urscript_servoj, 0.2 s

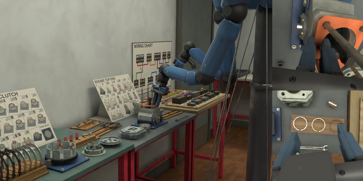R joints 31 -14 143 0 -98 -19, 363 -389 1065, 44 -27 -86, -26 -95 17, 70. L joints -47 22 76 -6 -83 -67, 467 -169 916, 25 -11 -96, 88 -39 27, 14. Torso joints 783. Base. Camera 350 1913 1349, 11 -98 -17, -99 -11 0
servoj([0.5493, -0.2522, 2.4990, -0.0027, -1.7027, -0.3303]) # right
rq_move(65) # right
servoj([-0.8257, 0.3822, 1.3254, -0.1060, -1.4551, -1.1661]) # left
rq_move(218) # left
set_torso([0.783])
set_base([0.000, 0.000, 0.0000])

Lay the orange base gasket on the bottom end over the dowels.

servoj([-0.8261, 0.3767, 1.3161, -0.1063, -1.4392, -1.1639]) # left
rq_move(255) # left
set_base([0.000, 0.000, 0.0003])
